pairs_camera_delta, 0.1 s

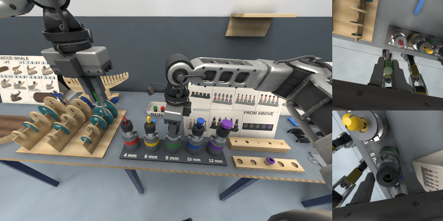R 29 61 401, 0 75 66, 23 -64 73, 54. L -187 -37 306, 0 75 66, 100 4 -4, 15. Base. Camera 462, 0 -75 -66

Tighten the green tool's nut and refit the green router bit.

R: position x=+0 y=+0 z=+0 rotation rx=+0.0 ry=+0.1 rz=+0.1 grip=-40 | L: position x=+0 y=+0 z=+0 grip=-15 | base forward=+0 left=+0 turn_left=+0.0
